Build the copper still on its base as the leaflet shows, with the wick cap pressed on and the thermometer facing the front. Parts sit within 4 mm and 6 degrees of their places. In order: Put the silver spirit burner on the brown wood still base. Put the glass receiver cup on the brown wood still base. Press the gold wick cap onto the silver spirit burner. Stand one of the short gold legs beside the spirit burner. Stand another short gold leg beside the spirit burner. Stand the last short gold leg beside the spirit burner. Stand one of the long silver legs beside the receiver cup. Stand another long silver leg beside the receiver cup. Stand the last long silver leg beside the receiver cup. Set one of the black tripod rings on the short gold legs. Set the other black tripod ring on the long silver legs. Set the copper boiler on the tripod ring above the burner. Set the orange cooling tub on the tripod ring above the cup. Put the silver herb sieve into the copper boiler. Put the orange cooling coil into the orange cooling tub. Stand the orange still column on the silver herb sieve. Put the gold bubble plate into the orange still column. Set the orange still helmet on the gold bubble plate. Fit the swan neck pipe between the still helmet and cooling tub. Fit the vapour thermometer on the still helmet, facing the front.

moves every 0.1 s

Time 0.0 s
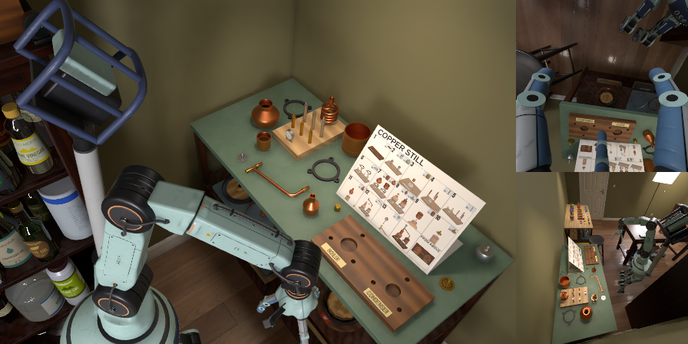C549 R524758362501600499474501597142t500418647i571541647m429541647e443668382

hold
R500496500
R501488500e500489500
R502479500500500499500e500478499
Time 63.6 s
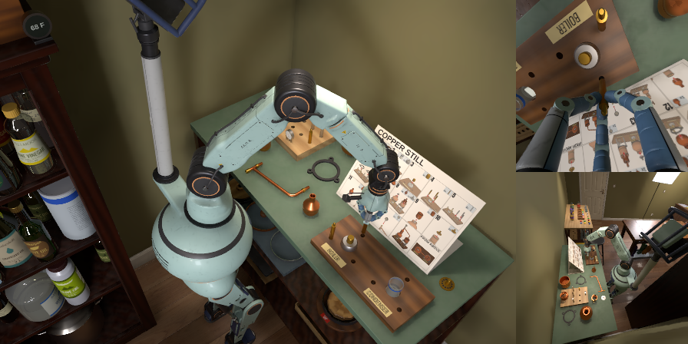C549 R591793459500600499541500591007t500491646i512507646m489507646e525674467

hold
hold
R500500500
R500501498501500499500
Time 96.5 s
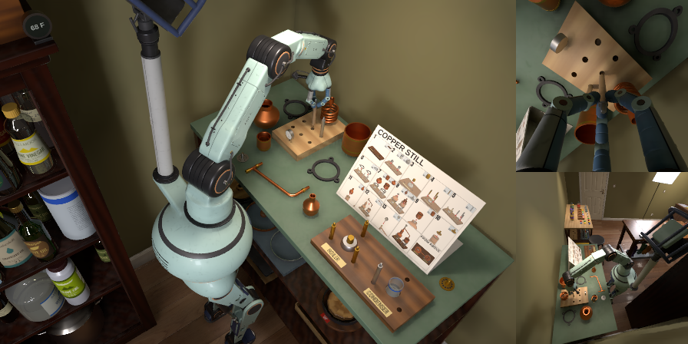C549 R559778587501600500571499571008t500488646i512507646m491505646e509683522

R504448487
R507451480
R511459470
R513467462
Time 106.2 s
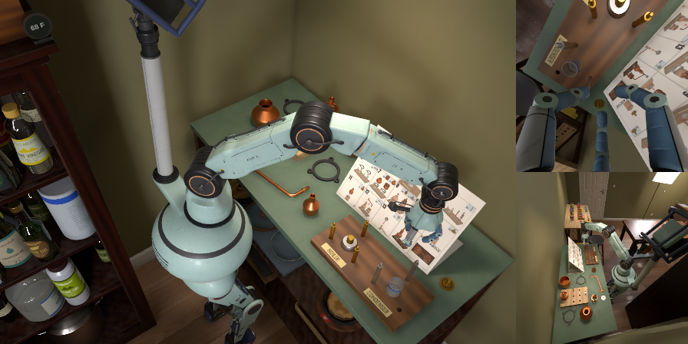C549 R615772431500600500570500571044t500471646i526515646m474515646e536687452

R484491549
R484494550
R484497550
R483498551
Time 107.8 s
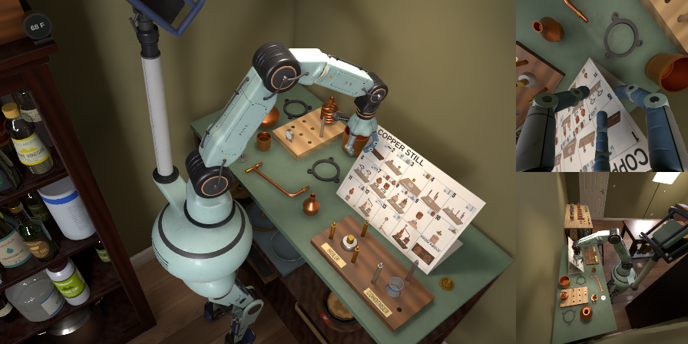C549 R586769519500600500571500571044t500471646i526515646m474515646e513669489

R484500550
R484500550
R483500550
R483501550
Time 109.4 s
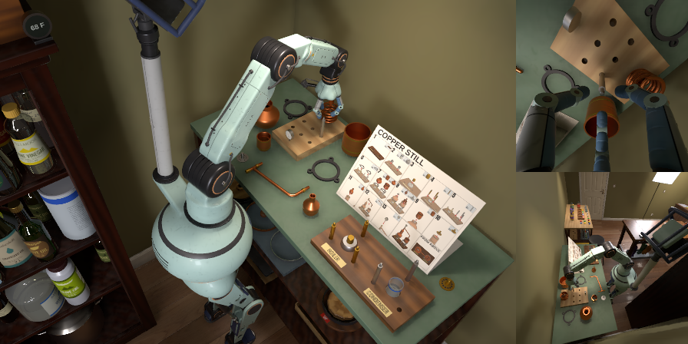C549 R566781576500600501571499571044t500471646i526515646m474515646e512682518

R500503500t500504500i496498500m503498500
R500514500
R500526500i496498500m503498500
R501529500t500504500i496498500m503498500
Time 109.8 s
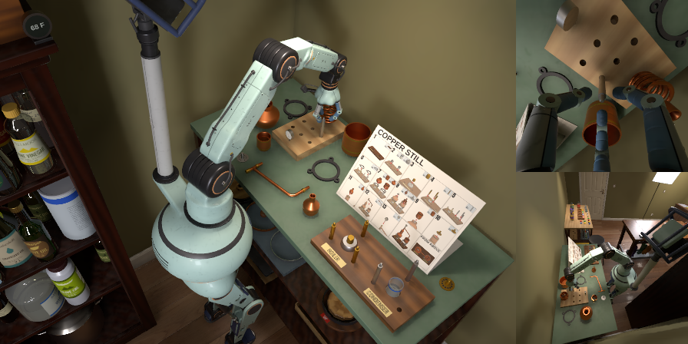C549 R566787576500600501571499571037t500474646i523513646m477514646e514684519

R501524500i496498500m503498500
R500513500t500504500i496497500m503498500
Rt500504500i496497500m503498500
Rt500504500i496497500m503498500
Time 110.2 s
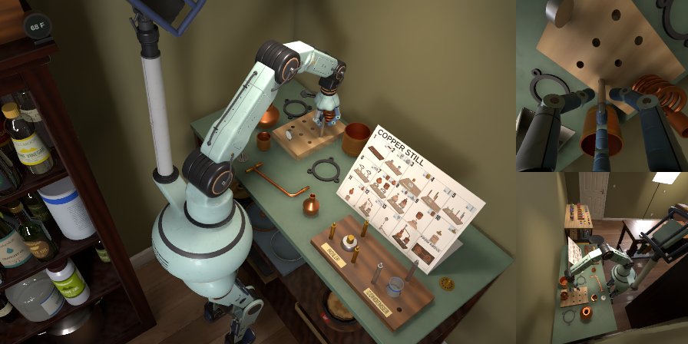C549 R567794576500600501571499571026t500480646i518510647m480511646e515687521

Rt500504500i496498500m503498500
Rt500504500i496498500m503498500
Rt500504500i496498500m504498500
Rt500504501i496498500
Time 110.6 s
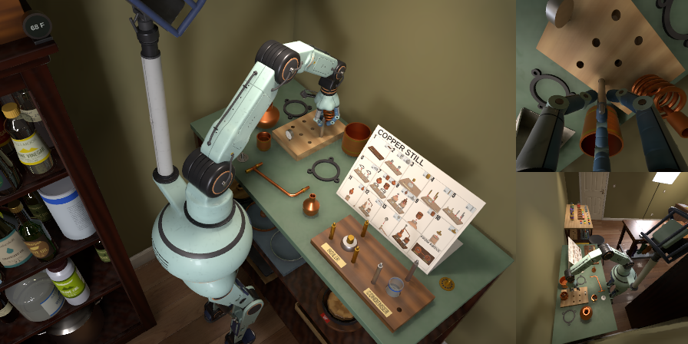C549 R567794576500600501571499571016t500485646i513508647m484509646e515687521

Rt500504501i495497500m504498501
Rt500504500i495497500m504498500
Rt500506500i495497500m504498500
Rt500504498i496498498m504498498
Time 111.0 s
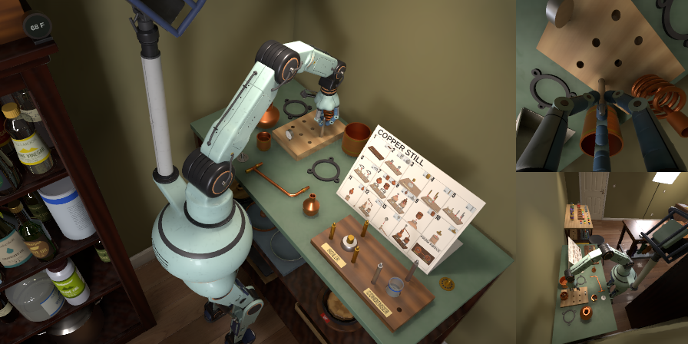C549 R567794576500600501571499571010t500488648i510506648m486508647e515687521

Rt500509495i489494493m511494494
Rt500513491i482489487m518489488
Rt500515491i481489486m519489487
R500498500t500514492m519489488
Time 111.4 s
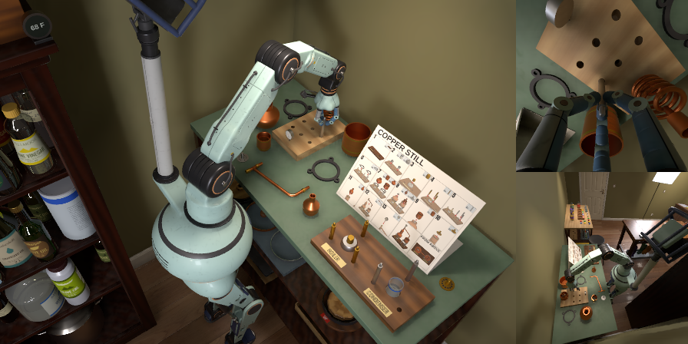C549 R567794576500600501571499571007t500489646i509505646m487507646e515687521

R500491500i482490488
R500482500
R500472499i482491488
R501465495
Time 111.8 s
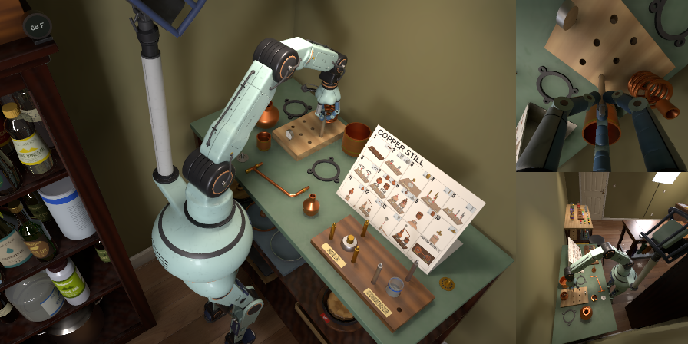C549 R567787576500600501571499571007t500489646i509505646m488508646e514684519

R504464481
R507467467499500500500
R509473456
R510481450
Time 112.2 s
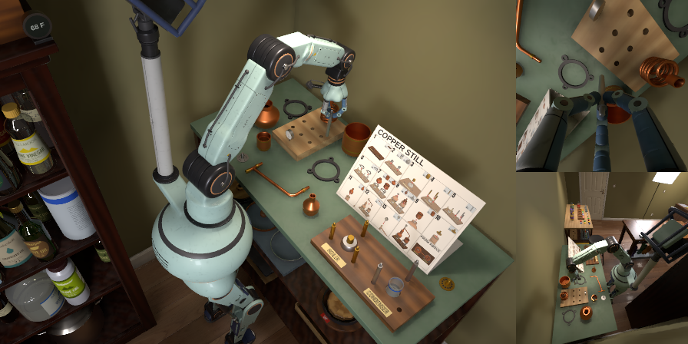C549 R569773563501600501570499571007t500489646i509505646m488508646e510675509

R512487448
R512490447
R512492446
R512494447
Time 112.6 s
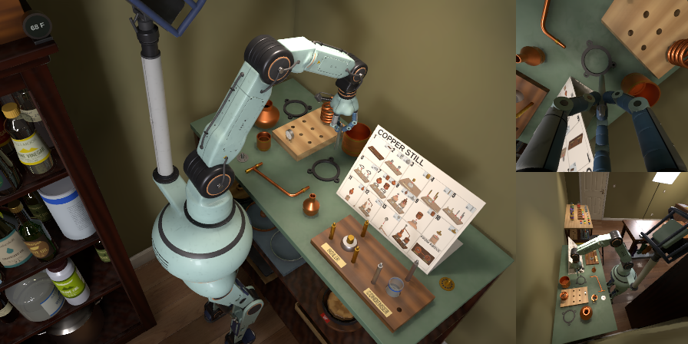C549 R575768537500600501570499571007t500489646i509505646m488508646e508668497

R512495447
R512495447
R512494446i481492488m518488488
R511495446
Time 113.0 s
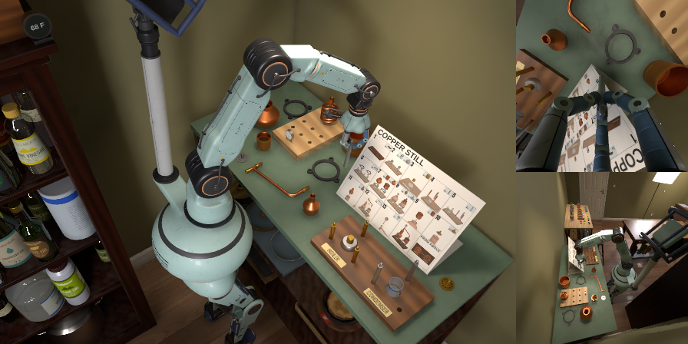C549 R581766514500600501570499571007t500489646i509505646m487507646e507665487

R511495447
R512495447
R512495447500500500500
R512495446
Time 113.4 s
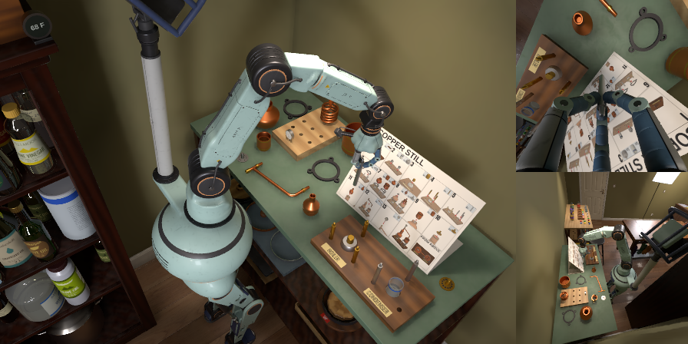C549 R586764490500600501570499571007t500489646i509505646m487507646e508664479

R512495446
R512495447
R512495447
R512495447
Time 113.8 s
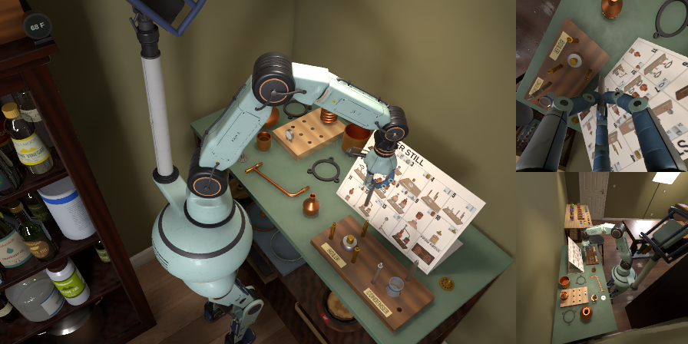C549 R591762470500600501570499571007t500489646i509505646m487507646e511665472

R512495446
R511495447
R511495447499500501500
R512495447
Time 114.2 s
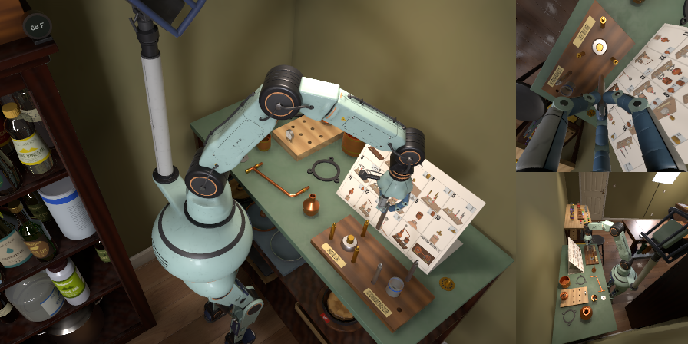C549 R597759443499600501570500571007t500489646i509505646m487507646e516668463

R512495447
R512496446
R512499446
R512503446
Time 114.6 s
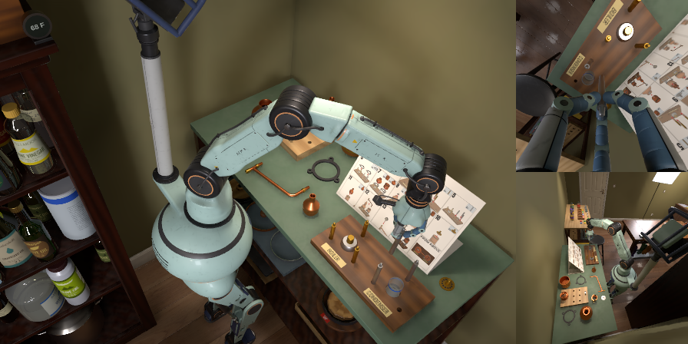C549 R602759420499600501570500571007t500489646i509505646m487507646e523675452

R512509448
R511516450
R510526455
R508535462
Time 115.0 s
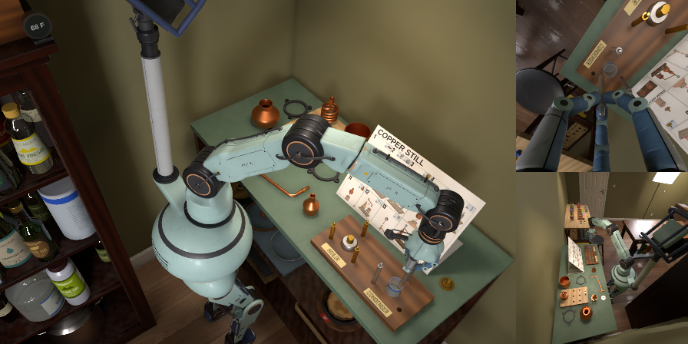C549 R606765401498600501570501571007t500489646i509505646m487507646e531686440

R506539474
R504539485t500513493
R502533493
R501524497
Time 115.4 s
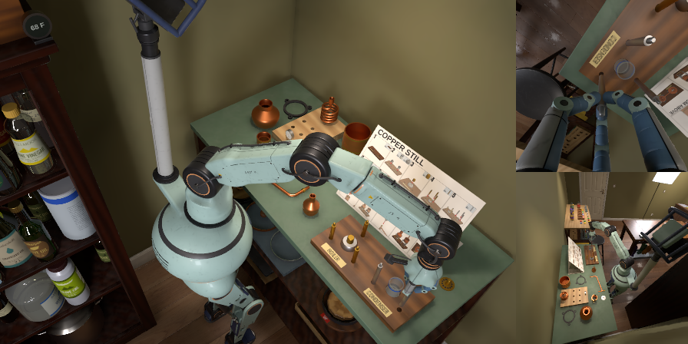C549 R608783393499600500570501571007t500489646i509505646m487507646e536696434

R500513500
hold
hold
R500499500
R500500500
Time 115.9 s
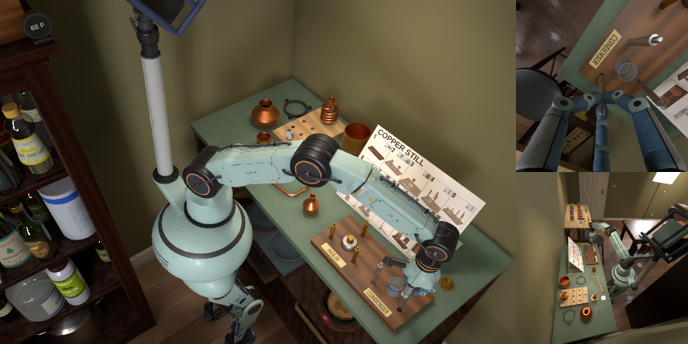C549 R608785393499600500570501571007t500489646i509505646m487507646e537696434

R499501500499500498500i480493487
R498502501498500497500
R498503502499500498500
R500504501
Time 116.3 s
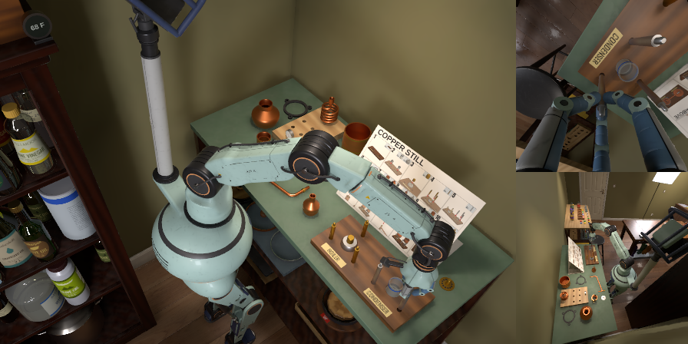C549 R608786393502600499570500571007t500489646i509505646m487507646e536694435

R501505500
R500504500
R499504500
R499504500
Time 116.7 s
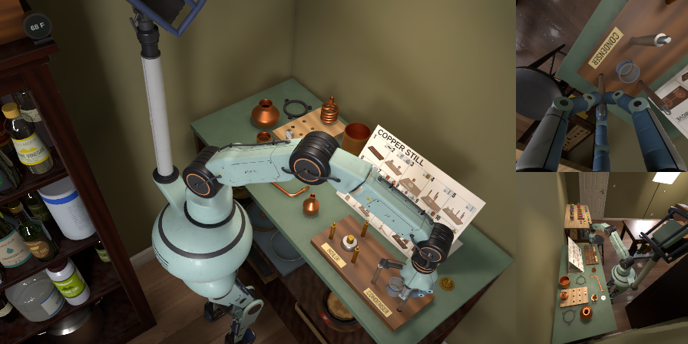C549 R608788393502600499570500571007t500489646i509505646m487507646e536695435

R500505500
R501505500
R500505500
R500504500
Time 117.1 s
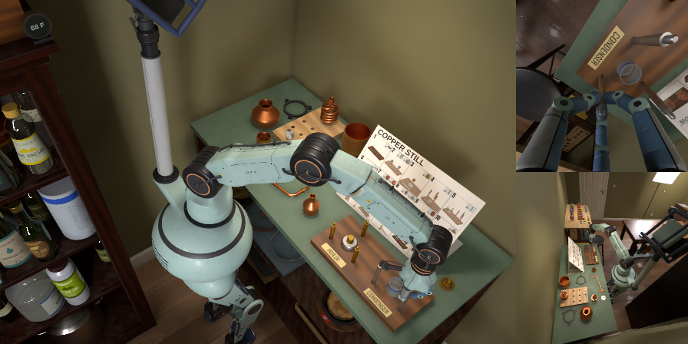C549 R608791393502600499570500571007t500489646i509505646m487507646e537696434

R500504500
R500505500
R499505500
R499504500
